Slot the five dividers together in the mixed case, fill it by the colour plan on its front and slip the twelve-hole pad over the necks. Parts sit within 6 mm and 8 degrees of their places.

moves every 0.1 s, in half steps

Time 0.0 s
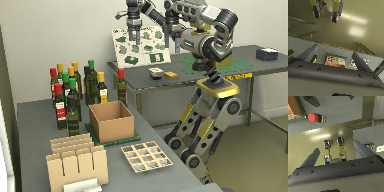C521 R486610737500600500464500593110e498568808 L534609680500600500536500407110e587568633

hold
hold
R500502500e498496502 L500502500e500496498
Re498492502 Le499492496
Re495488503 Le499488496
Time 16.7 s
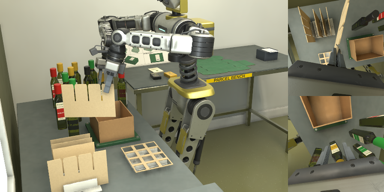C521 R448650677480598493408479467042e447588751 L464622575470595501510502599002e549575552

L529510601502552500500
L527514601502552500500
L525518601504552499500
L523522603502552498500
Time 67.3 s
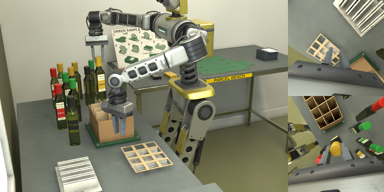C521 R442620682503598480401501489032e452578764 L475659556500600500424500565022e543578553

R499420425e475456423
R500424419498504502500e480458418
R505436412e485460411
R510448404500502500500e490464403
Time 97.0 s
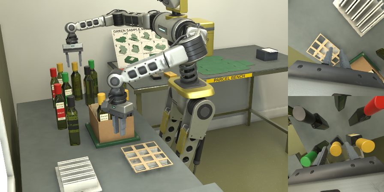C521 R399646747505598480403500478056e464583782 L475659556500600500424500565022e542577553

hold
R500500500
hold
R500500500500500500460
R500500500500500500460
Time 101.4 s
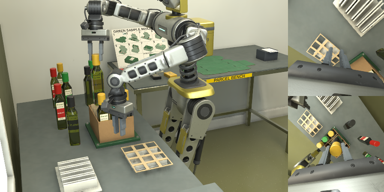C521 R448604623496598480402500517033e454557706 L475659556500600500424500565022e542577553

R500510500498502500500
R500522500
R500534502
R500536500
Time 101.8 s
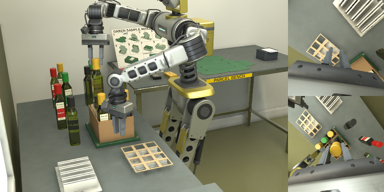C521 R448610623496598479402500518033e453559707 L475659556500600500424500565022e542577553

R502538500e496514501
R504538501e496512501
R504540503e494518501
R502544502e494520499
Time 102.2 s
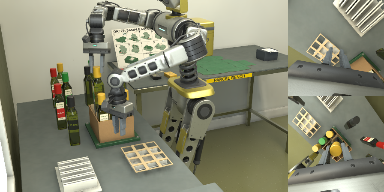C521 R448619623496598479402500518033e451563707 L475658556500600500424500565022e542577553

R500552500e494526499
R500562500e494528497
R500572500e495534495
R502578500e495540493
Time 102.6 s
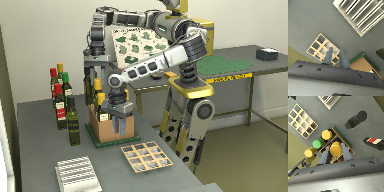C521 R448634623496598479402500518033e450570706 L475659556500600500424500565022e542577553

R502566500e497536493
R502548502e499524496
R500530502e500512500
R500518500e500508498
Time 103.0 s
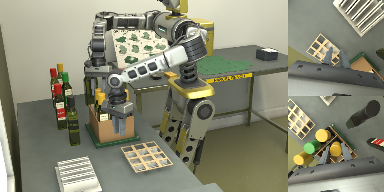C521 R448645623496598479402500518033e450576705 L475659556500600500424500565022e542577553

R500506500e500502498
hold
hold
hold
R500502500500500500523
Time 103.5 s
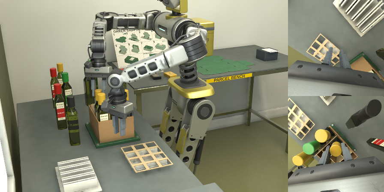C521 R448645623496598479402500518033e450576705 L475659556500600500424500565022e542577553

hold
hold
hold
hold
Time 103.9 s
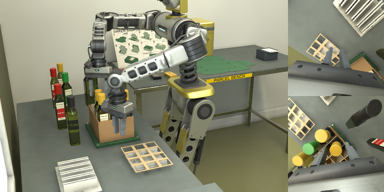C521 R448645623496598479402500518056e450576705 L475659556500600500424500565022e542577553

R500488500
R500472500
R500456502
R497448506
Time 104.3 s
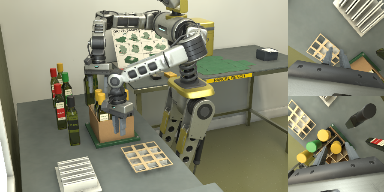C521 R448640623496598479402500518056e450574706 L475659556500600500424500565022e542577553

R485454522502500498500
R469464544507500497500
R452474568509500497500e488480551
R441478582508500499500
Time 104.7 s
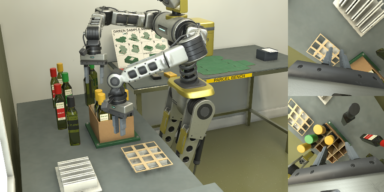C521 R443632630497598482402501518056e448569713 L475659556500600500424500565022e542577553

R436482588508500499500
R436486590510498498500
R436492592512498498500e496494556
R438498594514500498500e499492550
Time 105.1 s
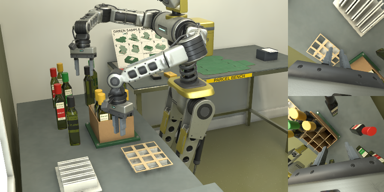C521 R428628651499599489402500517056e446568727 L475659556500600500424500565022e542577553

R438502594514500498500
R436506592510500499500
R436508592506500499500
R436506592504500499500e503504547
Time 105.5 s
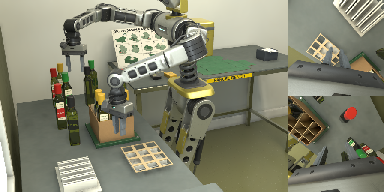C521 R414629671500600497402500517056e446569738 L475659556500600500424500565022e542577553

R434504589504500501500
R434504587
R439512582502500500500
R447518571
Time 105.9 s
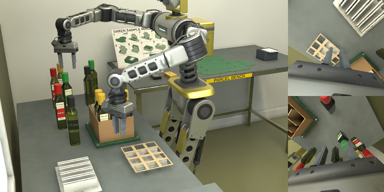C521 R401631690500600499402500517056e447571746 L475658556500600500424500565022e542577553

R464522549502500500500
R480520527
R493512509
hold
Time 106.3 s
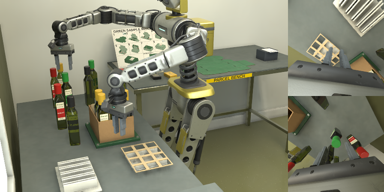C521 R395635698500600499402500517056e447574748 L475659556500600500424500565022e542577553

R500500500
hold
R500502500
R500510498
R500522498e499500496
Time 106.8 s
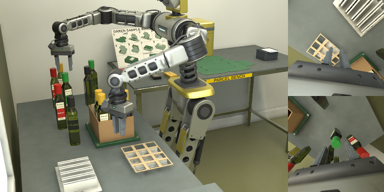C521 R395636697500600500402500517056e447574748 L475658556500600500424500565022e542577553

R498536498502500500500e497508491
R498546500
R500544500
R500530500
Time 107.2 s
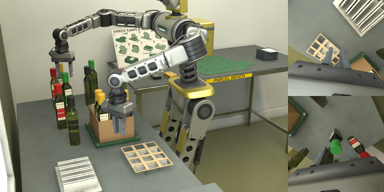C521 R395645697500600500402500517056e446577747 L475659556500600500424500565022e542577553

R500514500
hold
hold
R500500500500500500460
R500500500500500500460
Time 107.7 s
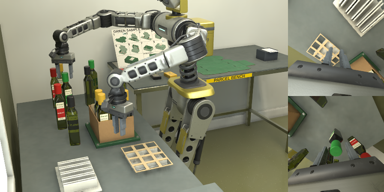C521 R395646697500600500402500517042e446578747 L475659556500600500424500565022e542577553

R500500500500500500460
R500500500500500500467
R500498500
R500488500
R502474498
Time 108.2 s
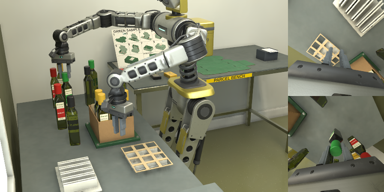C521 R395645698500600501402500517033e446578747 L475659556500600500424500565022e542577553

R510458489
R519448479500502500500
R534436463
R548428448e503458490
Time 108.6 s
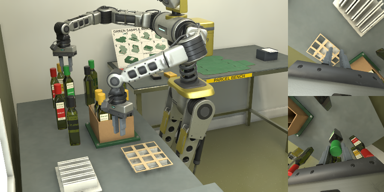C521 R401634692500600501402500518033e447573747 L475659556500600500424500565022e542577553

R555428441e504454484
R557430440498502500500
R558432438
R560434438500502500500
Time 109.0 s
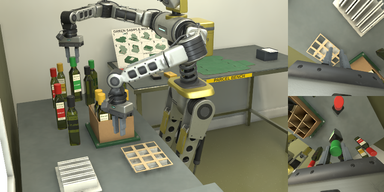C521 R411621680500600500402500519033e447565743 L475659556500600500424500565022e542577553

R562436434500502500500
R564440435500504500500e508462461
R566444435e510462459
R568450435500504500500e511466453
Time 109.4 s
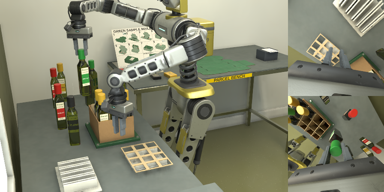C521 R427607665500600501402500521033e449557734 L475659556500600500424500565022e542577553

R571456432500504500500e512472449
R575464432500506500500e514474447
R577474431498508500500e516476446
R579484431500508500500e517482440
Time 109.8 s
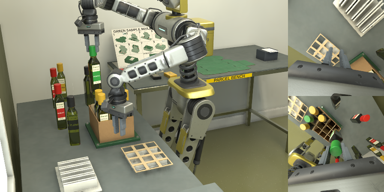C521 R443601650500600500404500527033e452552723 L475659556500600500424500565022e542577553

R578490427500508500500e520484434
R574496424500510500500e525488429
R560504424500512500500e527496429
R545510430500512500500e526504433
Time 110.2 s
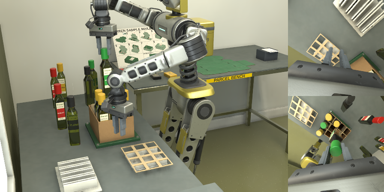C521 R458601633500600501406500534033e457549707 L475659556500600500424500565022e542577553

R527516451498510500500e517508454
R514518476e507508479
R503510492500502500500
R500502500
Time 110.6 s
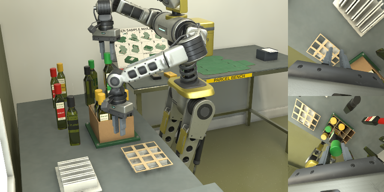C521 R460604628500600500407500538033e459551700 L475659556500600500424500565022e542577553

hold
hold
R498508500
R498522500500502502500
R500532500
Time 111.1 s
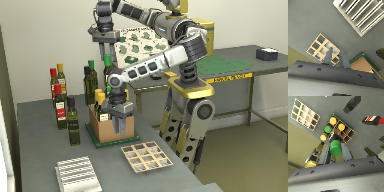C521 R460607628500600500408500538033e458552700 L475659556500600500424500565022e542577553

R500536500
R500540502
R500540502
R500540500
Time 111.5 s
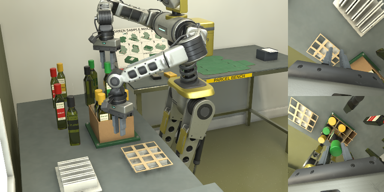C521 R460615628499600500408500538033e457556700 L475659556500600500424500565022e542577553

R502544500e494516497
R502552500e494518497
R502560500e495524495
R502572500e493536493
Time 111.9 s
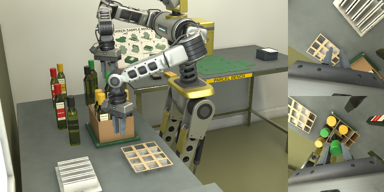C521 R460628628500600500408500538033e455561699 L475659556500600500424500565022e542577553

R502578500e493540491
R502566500e495536491
R500548500e499522492
R500530500
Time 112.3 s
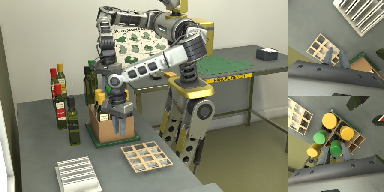C521 R460643628500600500408500538033e454569698 L475659556500600500424500565022e542577553

R500518500
hold
hold
hold
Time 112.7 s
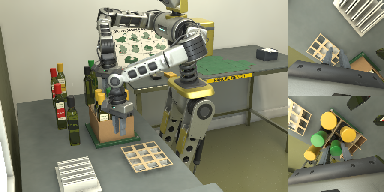C521 R460645628500600500408500538033e454570697 L475659556500600500424500565022e542577553

R500502500500500500523
hold
hold
hold
R502494500
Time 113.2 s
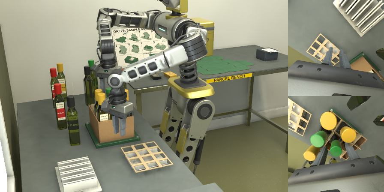C521 R460645628500600500408500538056e454570697 L475659556500600500424500565022e542577553

R502482500
R500466500
R500452500
R493452509
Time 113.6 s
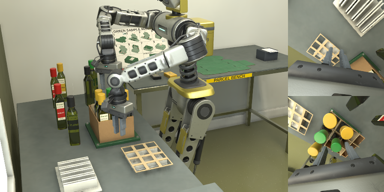C521 R460639628500600500408500538056e454567698 L475659556500600500424500565022e542577553

R478464525
R461474545e484478550
R446478565
R436480577500502500500
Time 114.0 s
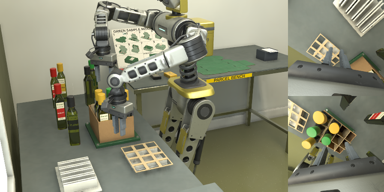C521 R453632637499600500408500538056e451563708 L475659556500600500424500565022e542577553

R431484581
R431486581e486492579
R431486581e491494575
R431488581500502500500e495496574
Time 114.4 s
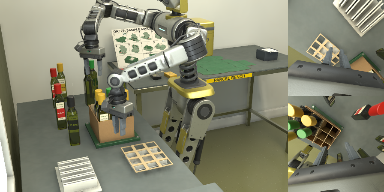C521 R438629655500600500408500539056e448561726 L475658556500600500424500565022e542577553

R433490581
R433492581500504500500
R431494583502506500500
R433498585502508500500
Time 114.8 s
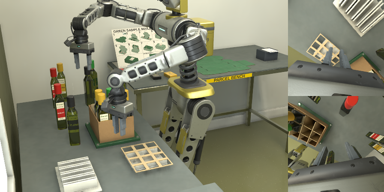C521 R425627670500600499409500541056e448563740 L475659556500600500424500565022e542577553

R435502583500510500500e507506552
R439506586500510500500e509506550
R440504588500508500500e509506546
R444506591
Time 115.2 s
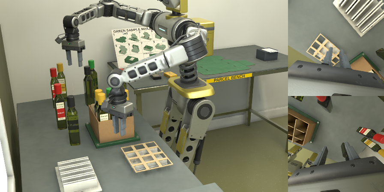C521 R410628691500600499412500548056e449564752 L475659556500600500424500565022e542577553

R444504591502502500500
R444504591502502500500
R444502591
R446504591500502500500e509508524
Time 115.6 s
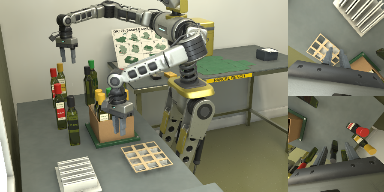C521 R398628711500600500413500549056e451568759 L475659556500600500424500565022e542577553

R446504591e506506515
R446504591500502502500e502510510
R446510593e498516502
R449514587502502500500
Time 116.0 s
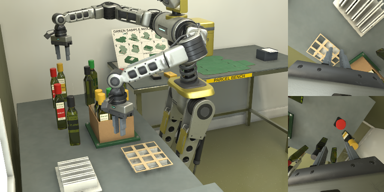C521 R386630731500600499413501550056e452570761 L475659556500600500424500565022e542577553

R454518578
R463520559
R476522537500502502500
R487516516
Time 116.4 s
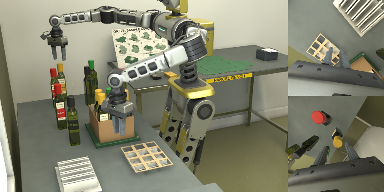C521 R378634745500600500414501551056e449575757 L475659556500600500424500565022e542577553

hold
hold
hold
hold
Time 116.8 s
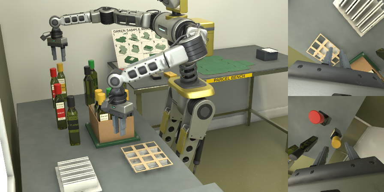C521 R378635745500600500414500551056e449576757 L475659556500600500424500565022e542577553

R500510500
R500522500
R500538500
R500546500
